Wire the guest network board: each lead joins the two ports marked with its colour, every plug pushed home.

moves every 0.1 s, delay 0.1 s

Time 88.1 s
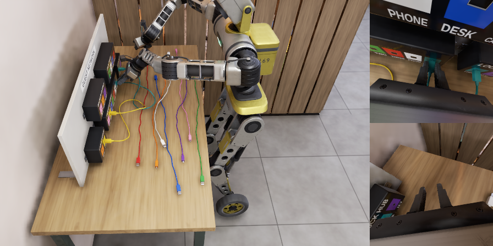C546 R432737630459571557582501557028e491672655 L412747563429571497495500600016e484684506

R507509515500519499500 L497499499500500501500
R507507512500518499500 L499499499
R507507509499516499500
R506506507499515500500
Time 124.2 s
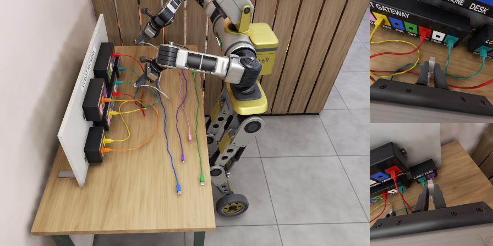C546 R437712600429570507510500600014e503663662 L434744552429571495493500600014e483665496

R511506481500491499500 L471508500e497520495
R511508483500492499500 L470502499e498517496
R509507486500493500500 L475500499e499511500
R507506490500495500500 L483500500
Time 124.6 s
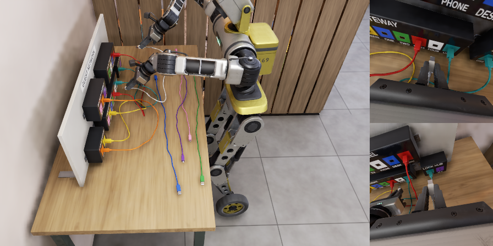C546 R441714593429570498497500600014e502662662 L421746552429571496495500600014e482672495

R504503494 L491499500
L497500500
hold
hold
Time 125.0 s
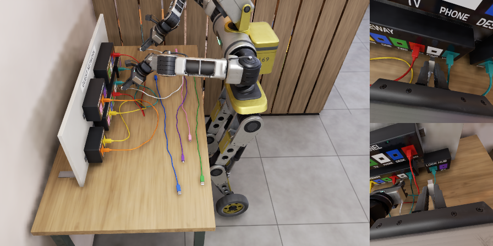C546 R442715591429571497495500600014e501662661 L420746552429571497495500600014e482672495

hold
hold
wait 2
L496500501
L492501501
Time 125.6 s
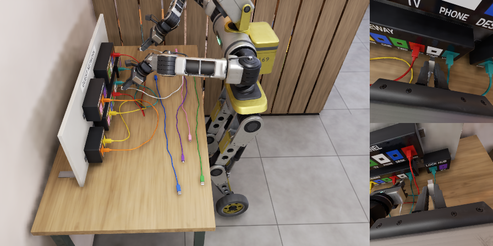C546 R442715592429571497496500600014e501662661 L419746552429571496495500600014e482672495

L491501500
L493500500
L494500500500501500500
L493500500
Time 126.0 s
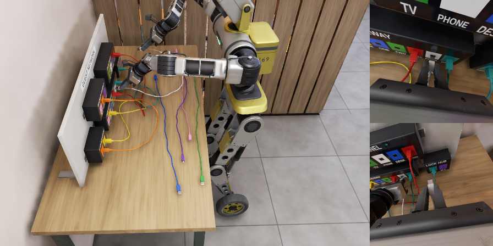C546 R442715592429571497496500600014e501662661 L416747552429571497496500600014e482673496

L491500499
L490500499500500501500
L488500498500500502500
L486499497
